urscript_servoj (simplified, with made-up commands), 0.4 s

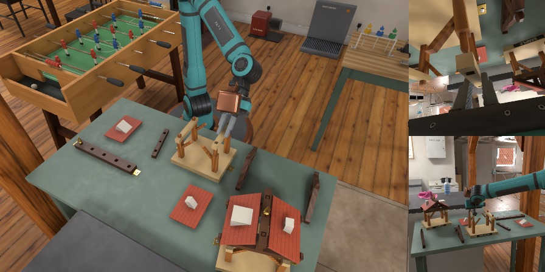R joints -69 -13 119 -47 51 74, 378 473 170, 70 22 -68, -30 95 0, 17. Camera 880 903 825, -49 -50 -71, -72 70 0
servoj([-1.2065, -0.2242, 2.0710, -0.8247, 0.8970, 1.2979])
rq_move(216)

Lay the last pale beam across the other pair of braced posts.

servoj([-1.2019, -0.2231, 2.0884, -0.8259, 0.8780, 1.3112])
rq_move(254)
